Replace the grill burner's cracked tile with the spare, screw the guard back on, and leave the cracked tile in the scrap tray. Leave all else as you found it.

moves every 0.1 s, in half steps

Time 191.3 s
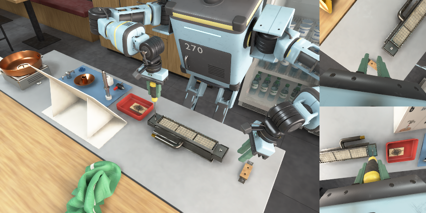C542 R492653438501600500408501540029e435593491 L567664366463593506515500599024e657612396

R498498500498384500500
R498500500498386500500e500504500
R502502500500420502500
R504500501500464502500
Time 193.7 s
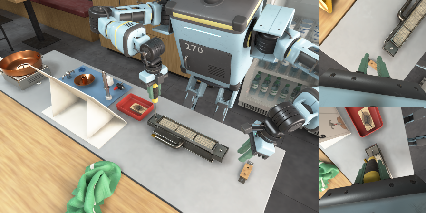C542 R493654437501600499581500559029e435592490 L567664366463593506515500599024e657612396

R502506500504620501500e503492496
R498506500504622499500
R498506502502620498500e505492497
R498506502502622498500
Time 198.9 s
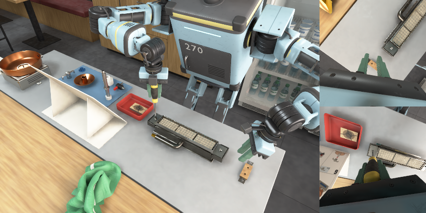C542 R493655437500600499598500482029e435593490 L567664366463593506515500599024e657612396

R498506502502622498500
R498506502502620498500
R498506502502620498500e502496498
R502506502502608500500
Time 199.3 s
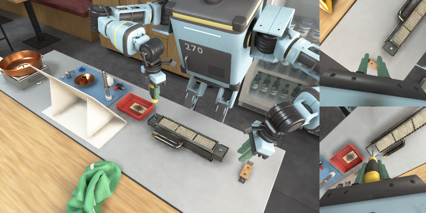C542 R492655437501600499548499412029e435591491 L567664366463593506515500599024e657612396

R500506500502564500500
R500506500
hold
hold
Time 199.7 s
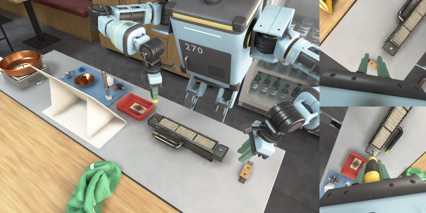C542 R492655437500600499522499402029e435591490 L567664366463593506515500599024e657612396

R500498502
R500492502500494500500
R500490500500452500500
R500496498500406500500e503500496
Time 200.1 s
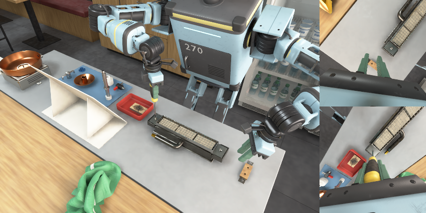C542 R492654438501600499545499411029e435591491 L567664366463593506515500599024e657612396

R500500498500384500500
R504500499500380502500
R504500503498380502500e500506498
R500500502498380500500
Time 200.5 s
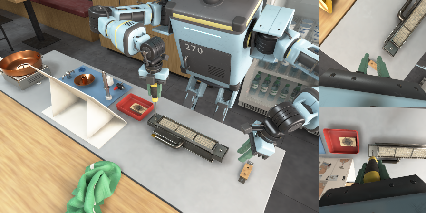C542 R493654438500600499598500478029e435592490 L567664366463593506515500599024e657612396

R500500500500382500500
R500500500500380500500e503504496
R500500500498382500500
R500498500498380500500
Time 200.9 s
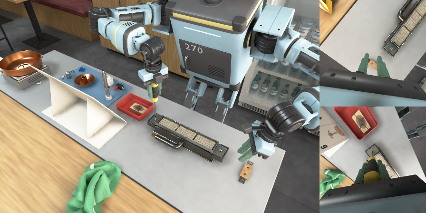C542 R493654438501600500579500562029e435593490 L567664366463593506515500599024e657612396

R502500500500380500500e500504498
R500500502498382500500
R500500502498380500500
R499502504498380502500e500504500
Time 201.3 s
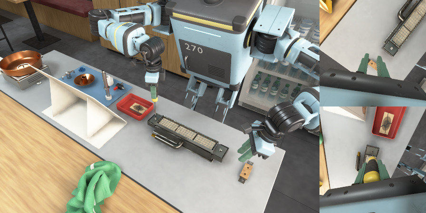C542 R493654438501600500502500600029e435595490 L567664366463593506515500599024e657612396

R500500502498380502500
R498498500498380500500
R500500498500384500500e500506498
R500500500500384500500
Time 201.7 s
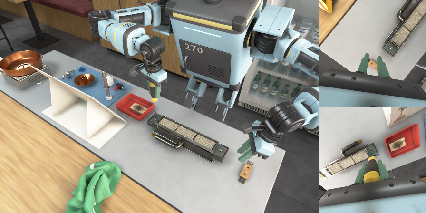C542 R493654438500600500424500565029e435596490 L567664366463593506515500599024e657612396

R498500502498382500500e500500502
R498500502498384500500
R498500500498384500500
R500502498500388500500e500504498
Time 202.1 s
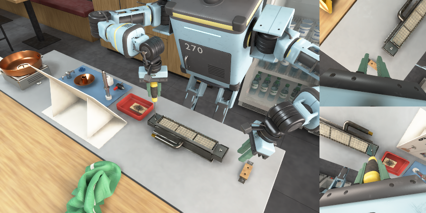C542 R492654438500600500401500485029e434597491 L567664366463593506515500599024e657612396

R500506498500422500500
R500512498500470500500
R500512502500532500500
R500508502502584500500
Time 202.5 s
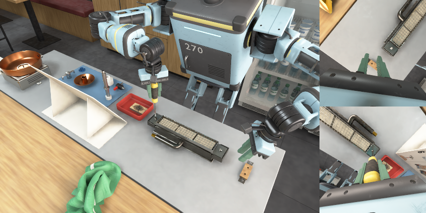C542 R492655438501600499402500480029e434598491 L567664366463593506515500599024e657612396

R499506504502610500500e500498500
R500506502504618501500
R500506502504618501500
R500506502504618501500e503496496
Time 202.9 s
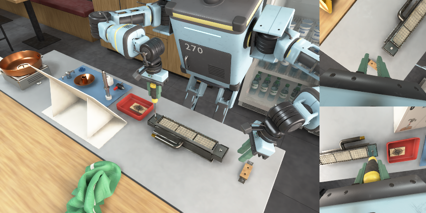C542 R493655438501600499420501560029e434598491 L567664366463593506515500599024e657612396

R500506502504618501500
R500506502504622501500
R500506502504622501500e503496496
R500506502504622501500
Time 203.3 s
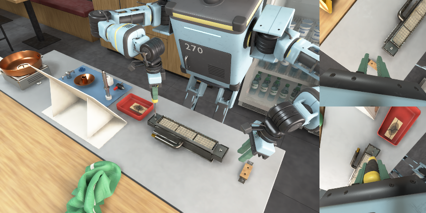C542 R493655438501600499496501600029e434597491 L567664366463593506515500599024e657612396

R500506502504620501500
R500506502504622501500e503496496
R500506500504622501500
R498506502504622499500
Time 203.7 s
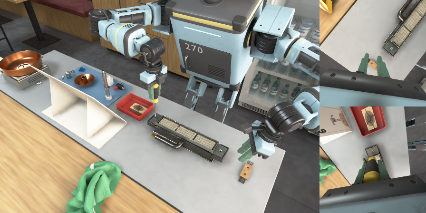C542 R493655437500600499574501567029e435596490 L567664366463593506515500599024e657612396

R498506500504624499500e503496496
R498506502504622499500
R500506500504622501500
R499506504502622500500
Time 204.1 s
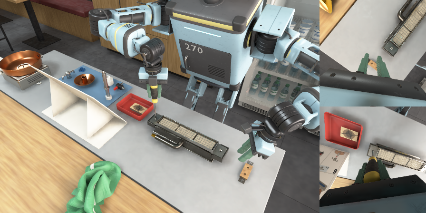C542 R493655437500600499599500484029e435595490 L567664366463593506515500599024e657612396

R500506502502622500500e500494500
R498506502502622498500
R498506500504622499500
R497506504502622498500e502494500
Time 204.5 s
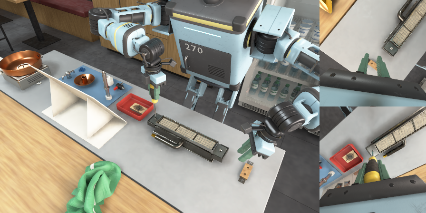C542 R492655437501600500550499413029e435594490 L567664366463593506515500599024e657612396

R500500502502590500500
R500494500502544500500
R500490498502482500500
R500492500500424500500
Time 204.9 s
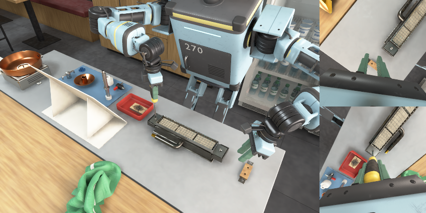C542 R492654437500600500538500407029e435593490 L567664366463593506515500599024e657612396

R502498502498390500500e500504500
R502500502498382500500
R500498500498380500500
R500500498500380500500e500504498
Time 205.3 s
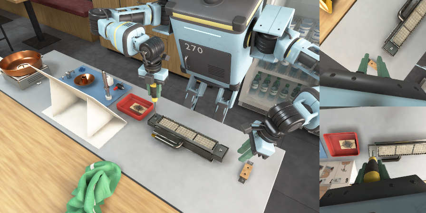C542 R492654437501600500595499469029e435594490 L567664366463593506515500599024e657612396

R502500498500380502500
R504500503498380502500
R502500502498382500500e500504500
R500500502498380500500
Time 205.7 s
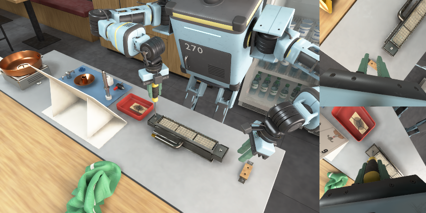C542 R493654438500600500584500554029e435595490 L567664366463593506515500599024e657612396

R500500500500380500500
R500500500500380500500e498504502
R500500502498380500500
R500500502498380500500e497502504
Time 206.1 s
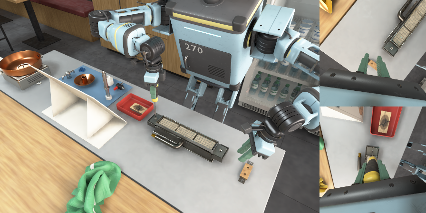C542 R493654438500600500511500599029e435596490 L567664366463593506515500599024e657612396

R500500500500380500500
R498500500500380500500e500502500
R498500502498380500500
R500498500498384500500
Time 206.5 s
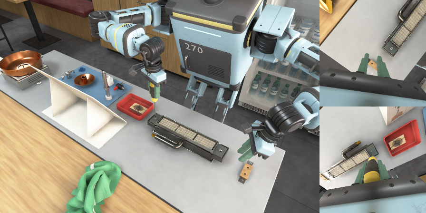C542 R492654438500600500430500572029e434597490 L567664366463593506515500599024e657612396

R500500500498384500500e500502500
R498500500498382500500
R498500502498382500500
R500500502498384500500e500502500
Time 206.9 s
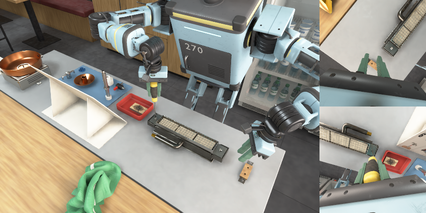C542 R492654438500600500400500493029e434599491 L567664366463593506515500599024e657612396

R500500498500408500500
R498500498500452500500
hold
hold
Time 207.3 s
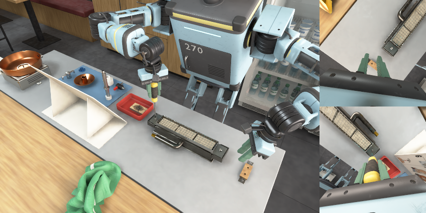C542 R492654438500600500408500462029e434599491 L567664366463593506515500599024e657612396

R500498500500500500500
hold
R500502500
R500512500
R500514502500518500500
R498508502502558500500
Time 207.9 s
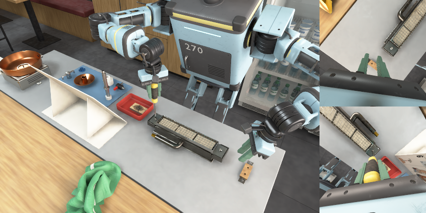C542 R492655438501600499406501466029e434600491 L567664366463593506515500599024e657612396

R499506504502588500500e502496498
R502506500504600503500
R502506500504602503500
R500506502504604501500
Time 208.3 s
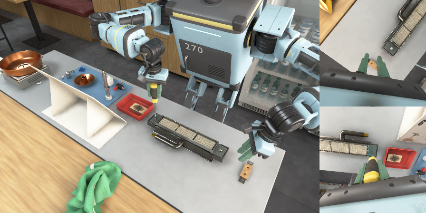C542 R493655438501600499406501534029e434599490 L567664366463593506515500599024e657612396

R499506504502602500500e500498500
R499506504502602500500
R500506502504602501500
R500506502504604501500e506498493
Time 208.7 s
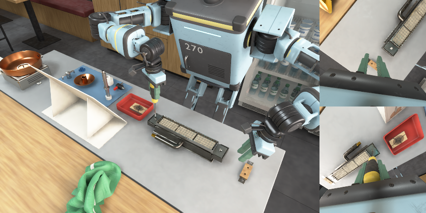C542 R493655438501600499454502589029e434599491 L567664366463593506515500599024e657612396

R500506502504604501500
R500506502504602501500
R500506502504602501500e503496496
R500506502504602501500
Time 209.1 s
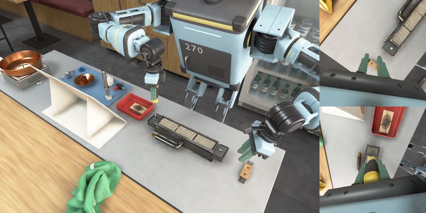C542 R493655438501600498528501596029e434598490 L567664366463593506515500599024e657612396

R500506502504602501500
R500506502504602501500
R498506502504602499500e503496496
R498506502504602499500
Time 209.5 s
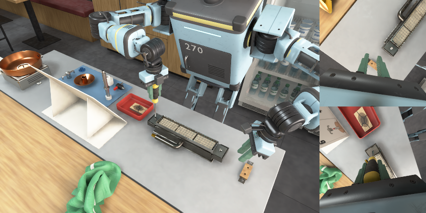C542 R493655437501600499586500552029e435597490 L567664366463593506515500599024e657612396

R500506502504602501500
R500506502504602501500
R498506502504602499500e502498498
R498506502504602499500
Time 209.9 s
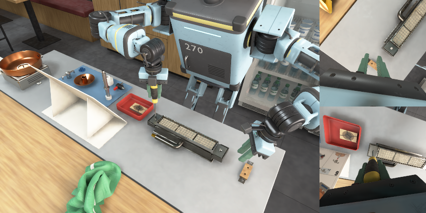C542 R492655437500600499598499479029e435597490 L567664366463593506515500599024e657612396

R500506500504602501500
R501506504502604500500
R499506504502602500500e500496500
R498506502502602498500
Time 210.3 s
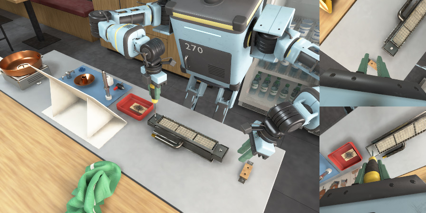C542 R492655437500600499558499418029e435596490 L567664366463593506515500599024e657612396

R498506500504602499500
R497506504502604498500e500496502
R500500498500480500500
R500500498
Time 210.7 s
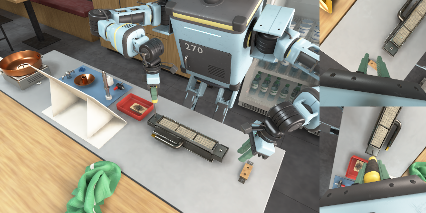C542 R492655437501600499516499401029e434596491 L567664366463593506515500599024e657612396

hold
hold
hold
R500502502498512500500
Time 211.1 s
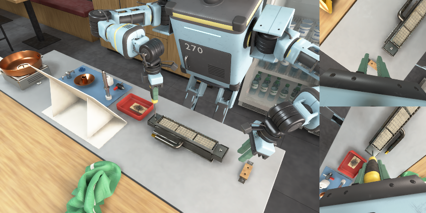C542 R492655437501600500532500405029e435596490 L567664366463593506515500599024e657612396

R498504500500528500500
R500504500500546500500
R500504502500556500500
R498504500500540500500
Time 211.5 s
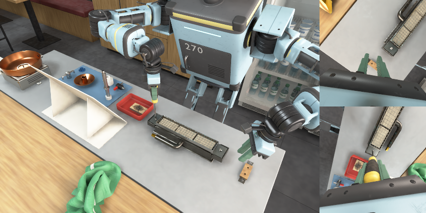C542 R492655437500600499504499400029e434596491 L567664366463593506515500599024e657612396

hold
R498504500500508500500
hold
hold
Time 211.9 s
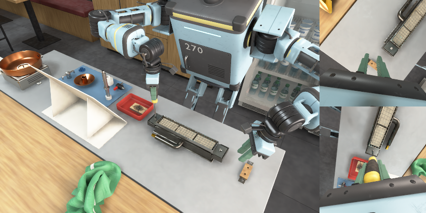C542 R492655437501600499498499400029e434596491 L567664366463593506515500599024e657612396

R498504498500498500500
R498502498500492500500
R502492498500492502500
R504476501500490502500
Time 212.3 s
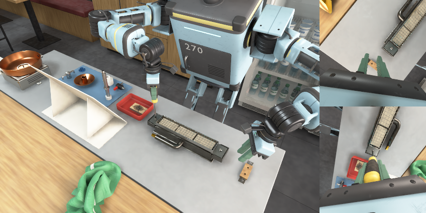C542 R492654437500600499503499400029e435596490 L567664366463593506515500599024e657612396

R513464515498464500500
R532462533498434500500e502476502
R555470552500420500500
R574478568500418500500
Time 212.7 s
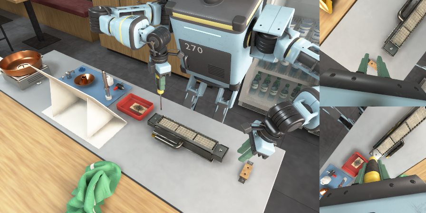C542 R501647446500600499549499413029e435592490 L567664366463593506515500599024e657612396

R572488568500432500500
R556494554500452500500
R533498529502476500500
hold
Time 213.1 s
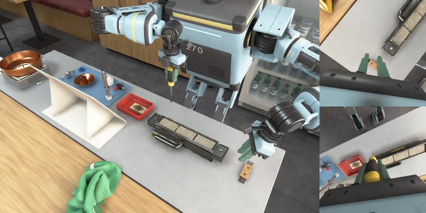C542 R511646455500600499573499431029e438591486 L567664366463593506515500599024e657612396

R500500500500500500500
hold
R500500502
hold
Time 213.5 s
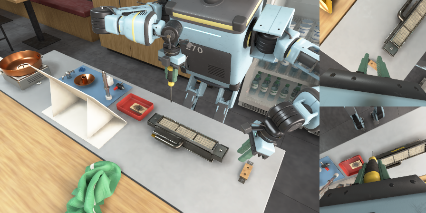C542 R510646455500600499573499431029e438591486 L567664366463593506515500599024e657612396

B500504500
B500510500
B500518500
B500524500
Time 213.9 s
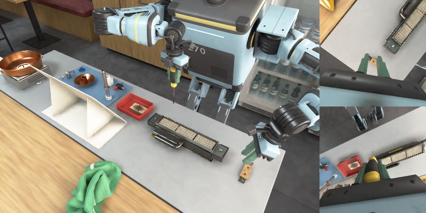C542 R514646452500600499572499431029e442591484 L571664363463593505515500599024e660612393

B500529500
B500532499
B500533499
B499533500
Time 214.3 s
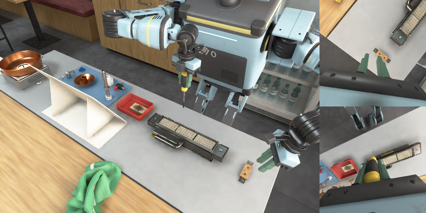C542 R526646444500600499572499431029e452591476 L582664355463593506515500599024e671612385

B499531500
B500528500
B500522500
B500516500
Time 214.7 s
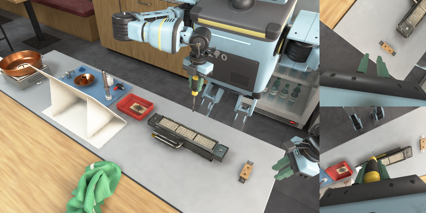C542 R535646438500600499572499431029e462591469 L592665348463593506515500599024e681612379

R498500502 B500509499
hold
hold
hold
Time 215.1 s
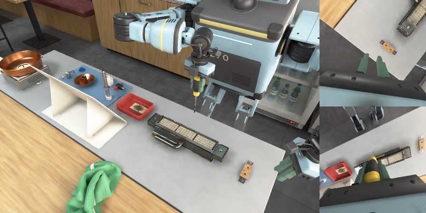C542 R536646437500600499572499431029e464591468 L592664348463593506515500599024e682612377

hold
hold
R507500485500464500500
R512498472500426500500
